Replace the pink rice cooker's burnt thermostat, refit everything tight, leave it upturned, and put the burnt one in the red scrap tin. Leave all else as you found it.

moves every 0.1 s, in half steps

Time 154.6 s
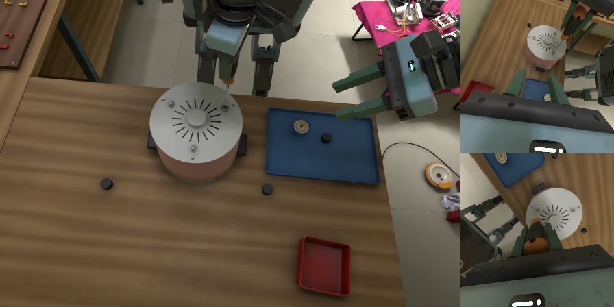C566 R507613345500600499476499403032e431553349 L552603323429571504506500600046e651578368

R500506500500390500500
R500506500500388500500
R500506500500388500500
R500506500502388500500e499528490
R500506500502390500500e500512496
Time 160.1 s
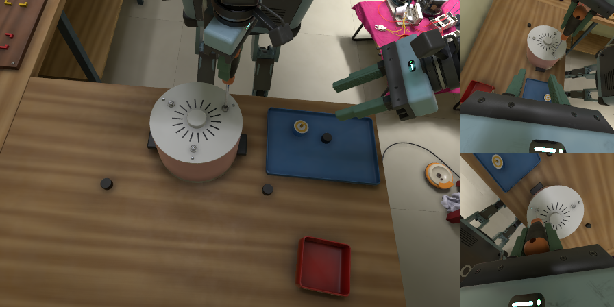C566 R507613345500600499466499406032e431550351 L552603323429571504506500600046e651577368

R500506500500388500500e497532486
R500506500502390500500
R500506500502388500500e497530488
R500506500500388500500
R500506500500388500500
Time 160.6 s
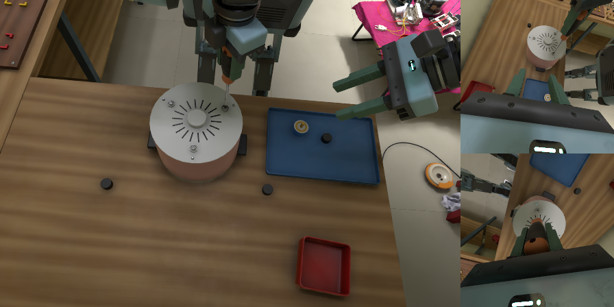C566 R507613345500600499564499423032e431558347 L552603323429571504506500600046e651577368

R498506500502390500500e500524492
R498506500502392500500e496514496
R498506502500392500500
R500506502500388500500e498520494
R500506500502388500500
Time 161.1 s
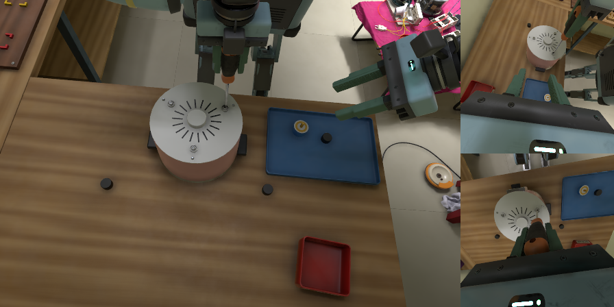C566 R507613345500600499599500515032e430562346 L552603323429571504506500600046e651577368

R500506500502390500500
R500506500502404500500
R500506500500420500500
R498506502500452500500
hold
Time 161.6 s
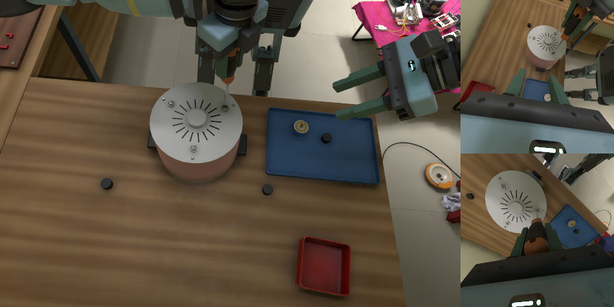C566 R507613345501600499568500573032e431568344 L552603323429571504506500600046e651577368

hold
R500506500
R500504500
R500496500e498490502
R498488500502502500500
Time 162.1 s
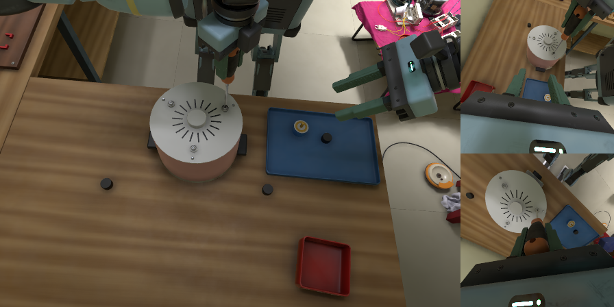C566 R507613345500600500568500573032e431567345 L552603323429571504506500600046e651577368

R498486500502526500500
R500494500500556500500
R500500500500582502500
R500500500500598500500e498474508
R502498500500608500500
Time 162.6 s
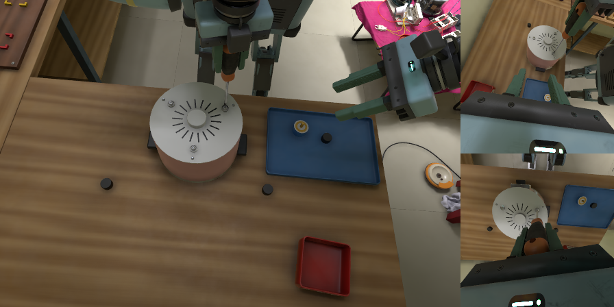C566 R507612345500600500599500514032e431563346 L552603323429571504506500600046e651577368

R500498500500610500500
R500500500500608500500
R500500500500608500500e499472510
R500500500500610500500
R500500500500610500500e499466514
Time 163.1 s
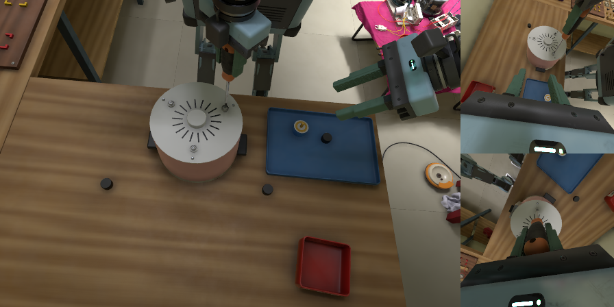C566 R507611345500600500561500421032e431555348 L552603323429571504506500600046e651576368

R500502500502608500500
R500498500500608500500
R500496500500608500500
R500500500500608500500e505466516
R500500500500610502500
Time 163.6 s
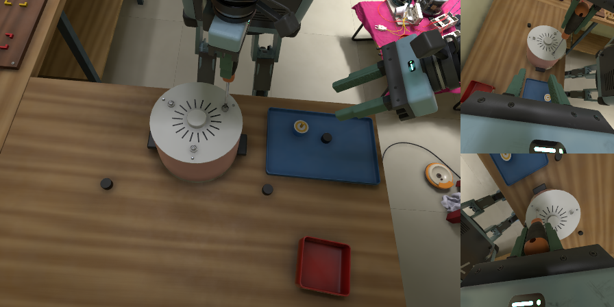C566 R507611345500600500463500407032e431547352 L552603323429571504506500600046e651577368

R500500500500610500500
R500500500500610500500e507464520
R500498500500608500500
R500498500500608500500
R500500500500610500500
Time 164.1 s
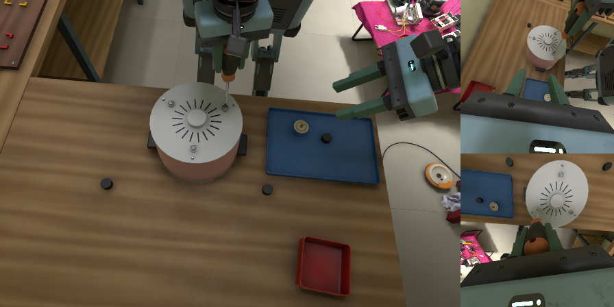C566 R507611345501600500401500485032e433538357 L552603323429571504506500600046e651577368

R500500500500608502500e518460525
R500500500500606502500
R500500500500594500500e507486510
R500500500500576500500e491514491
R498508500500546500500
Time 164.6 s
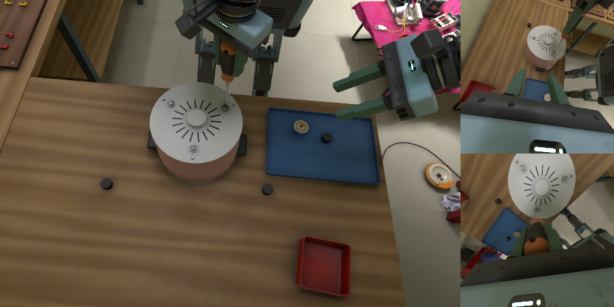C566 R507612345500600500424500565032e436533360 L552603323429571504506500600046e651577368

R500516500500514500500
R502514500500476500500
R500506500500442500500
R498506500500416500500
R498506500500398500500
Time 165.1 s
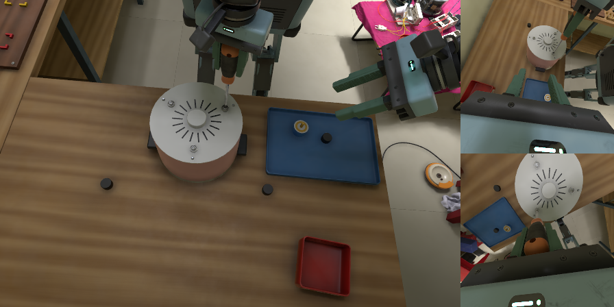C566 R507613345500600499403500525032e434537357 L552603323429571504506500600046e651577368

R498506500502390500500
R500506500502390500500
R500506500500390500500e491534483
R498506500500388500500
R498506500502388500500
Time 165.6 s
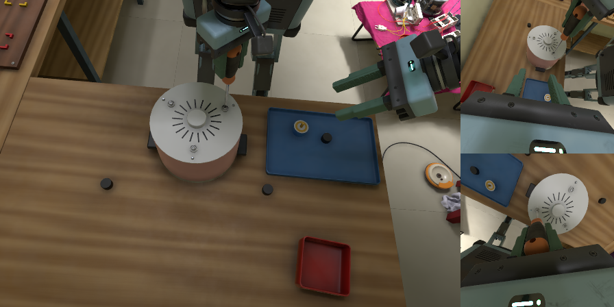C566 R507613345500600499429499429032e432547352 L552603323429571504506500600046e651577368

R498506500502388500500e491536485
R500506500502388500500
R500506500500388500500e497528488
R500506500500388500500
R498506500502390500500
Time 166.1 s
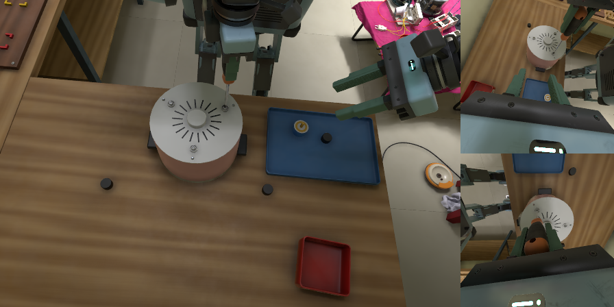C566 R507613345500600499525499403032e431555348 L552603323429571504506500600046e651577368

R498506500502388500500
R498506500500388500500e499530490
R500506502500390500500e498512496
R500506500500392500500
R500506500502392500500e502518494
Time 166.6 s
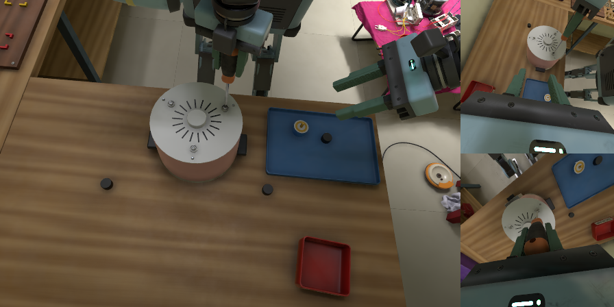C566 R507613345500600499596499472032e430561346 L552603323429571504506500600046e651577368

R500506500502390500500
R500506502500388500500
R498506502500388500500e500524494
R498506500500402500500
R500506500502420500500
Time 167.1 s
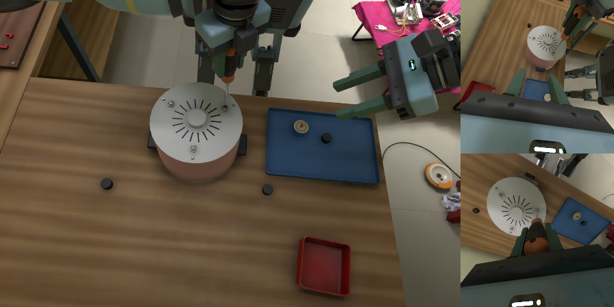C566 R507613345501600499578500562032e431567345 L552603323429571504506500600046e651577368

R500506500502448502500
hold
R498506500500494500500
R498506500500498500500
hold
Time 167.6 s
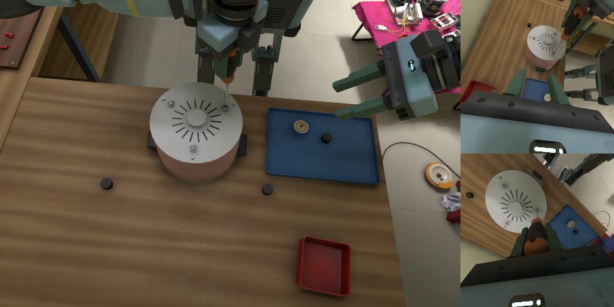C566 R507613345500600499567500574032e431568344 L552603323429571504506500600046e651577368

R500498500
R500488500
R500486500500524500500
R500492500500554500500
R498498500500580500500e498478506
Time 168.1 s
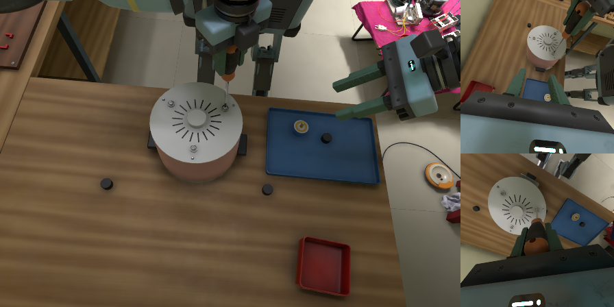C566 R507611345500600500585500553032e431567345 L552603323429571504506500600046e651577368

R500500500500600500500
R500500500500608500500e498474508
R500498500500608500500
R500500500502610500500
R500500500502610500500e498474508
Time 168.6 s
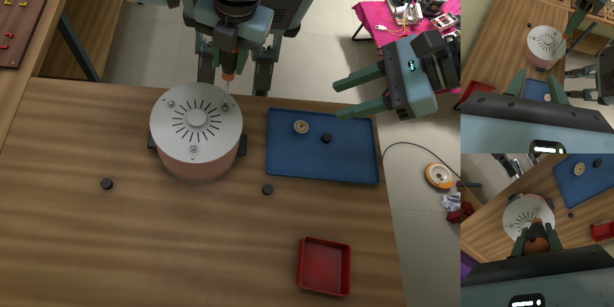C566 R507611345500600500589500454032e431560347 L552603323429571504506500600046e651578368

R500500500500610500500
R500500500498608500500e499470512
R500502502500608500500
R500498500500608500500e501468514
R500498500500610500500
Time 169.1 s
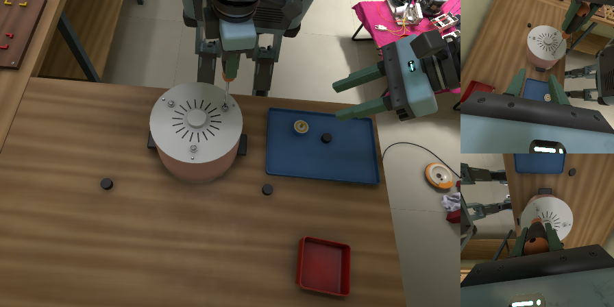C566 R507611345500600500506500400032e431552350 L552603323429571504506500600046e651578368

R500500500500610500500
R500500500500608500500e507466516
R500500500500608500500
R500498500500610500500
R500500500500610500500e509466519
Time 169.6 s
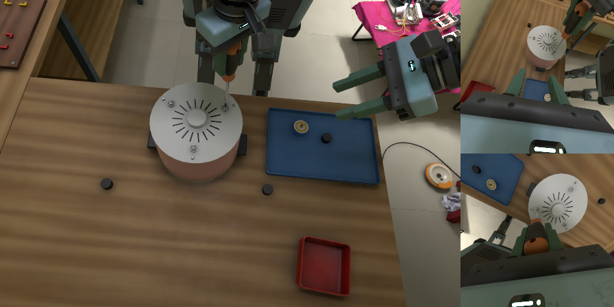C566 R507611345501600500416500445032e432543354 L552603323429571504506500600046e651577368

R500498500500610500500
R500500500500608500500
R500498500500608500500e515462523
R500500500500608500500
R500500500500596500500e509482511
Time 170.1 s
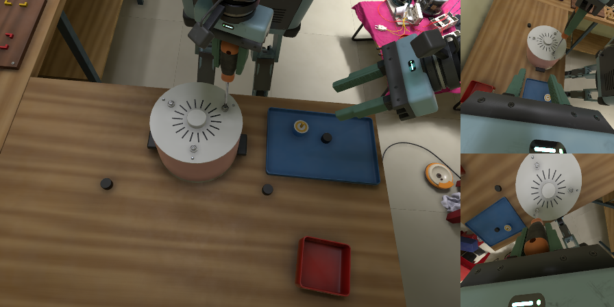C566 R507611345500600499410501543032e435533360 L552603323429571504506500600046e651577368

R500500500502578500500
R500506500502548500500
R500516500
R500514500500480500500
R500506500500448500500
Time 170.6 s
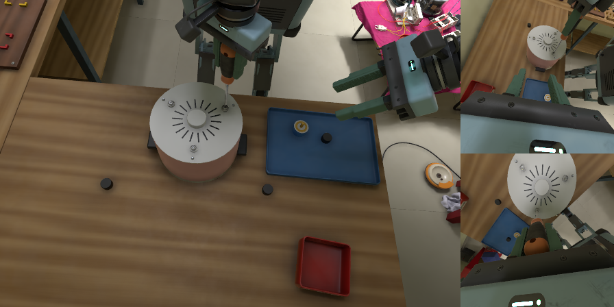C566 R507613345500600500418500558032e436533360 L552603323429571504506500600046e651577368

R500506500500420500500
R500506500500400500500
R500506500500390500500
R498506500502388500500
R498506500502388500500e487536481
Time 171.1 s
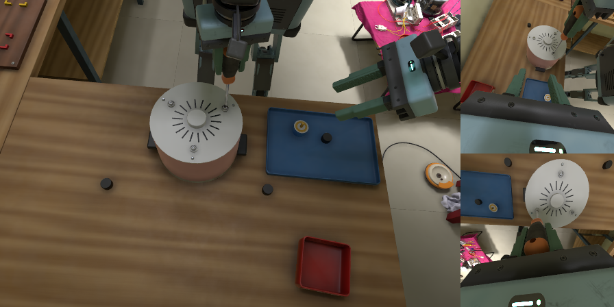C566 R507613345500600500406500467032e433542354 L552603323429571504506500600046e651577368

R498506500502388500500
R500506500500388500500
R498506500502390500500
R498506500502388498500e491534487
R498506500502388498500
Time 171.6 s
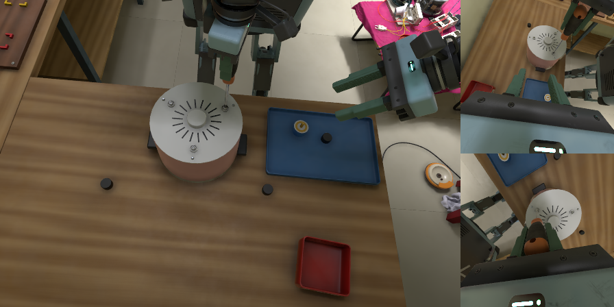C566 R507613345500600500481500402032e431551350 L552603323429571504506500600046e651578368

R500506500500388500500
R500506500500388500500e501528488
R500506500502390500500
R498506500502388500500
R498506500502390500500e495530490
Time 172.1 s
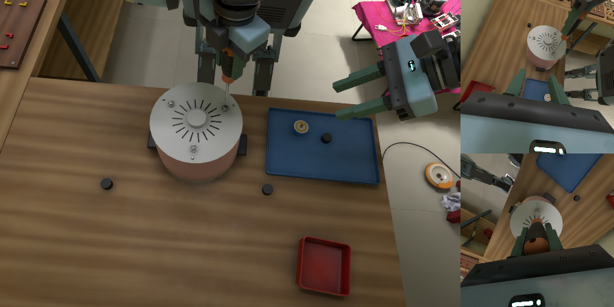C566 R507613345500600499575500434032e431558347 L552603323429571504506500600046e651577368

R498506502500392500500e500512496
R500506502500392500500
R500506500500392500500e500526492
R500506500502388500500
R498506500502388500500
